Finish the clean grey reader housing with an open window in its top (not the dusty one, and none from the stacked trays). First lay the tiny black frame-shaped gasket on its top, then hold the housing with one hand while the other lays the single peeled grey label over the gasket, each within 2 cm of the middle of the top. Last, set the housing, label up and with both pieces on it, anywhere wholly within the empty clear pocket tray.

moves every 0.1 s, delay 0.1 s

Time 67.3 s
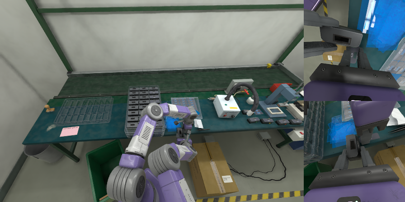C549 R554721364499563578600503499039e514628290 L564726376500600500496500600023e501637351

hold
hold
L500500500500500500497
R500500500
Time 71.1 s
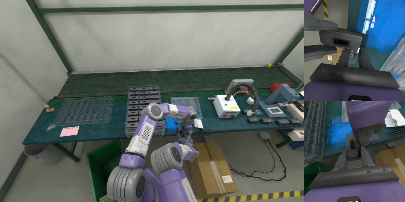C548 R555721364497562578600504501039e517627291 L564727376500600500496500600031e501637351

hold
L500501500500500500497
hold
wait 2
L500501500500500500497
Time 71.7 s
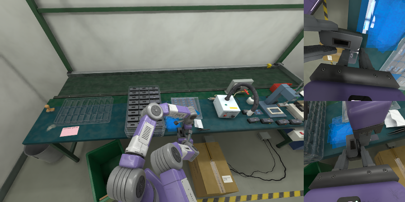C548 R555721364497562578600504501039e516627291 L564727376500600500496500600028e501637351

hold
L501501500500500500497
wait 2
R505500500
hold
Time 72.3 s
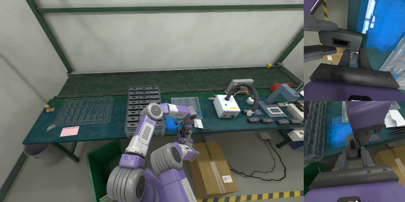C548 R555721364497562578600504501039e516627291 L564727377500600500496500600025e501637351

hold
hold
R501500500
R498500500
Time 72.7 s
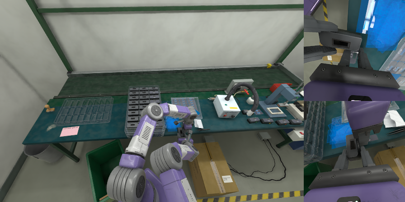C548 R556721364498562578600503500039e516627291 L564727377500600500496500600025e501637351

R495500500
R494500500 L501500500
R495500500 L501499500
R497500500 L501498500
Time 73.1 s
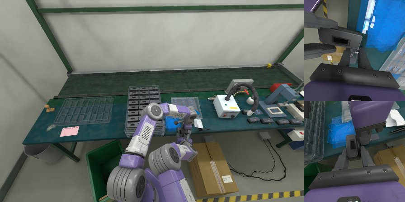C548 R554721364499562578600503499039e514627291 L564727377500600500496500600025e501636351

R498500500 L501497500
L502496500
L502495500
L503494500
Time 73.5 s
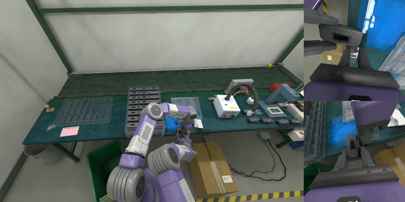C548 R553721364499562578600503499039e514627290 L564726377500600500496500600025e501636351

L503493500
L503491500
L501488500
L501486500
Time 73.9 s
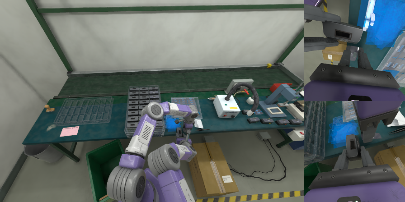C549 R553721364499562578600503499039e514627290 L565723376500600500496500600025e501634351

L500484500
L500482500
L500483500
L499486500
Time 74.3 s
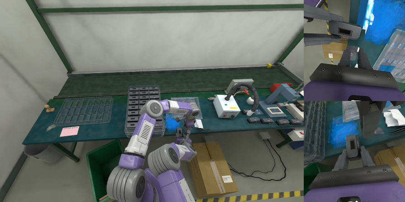C549 R553721364499562578600503499039e514627290 L565716376500600500496500600025e500630351

L499492500
hold
hold
L500499500500502500500
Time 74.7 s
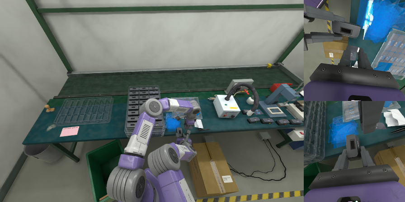C549 R553721364499562578600503499039e514627290 L565712376500600500496500600025e499627350

L500498501499504499500
R501499501500498500500 L500496503499506498500
R503499502501496500500 L499494505499509498500
R506499504501492500500 L498493506499511497500e492503503
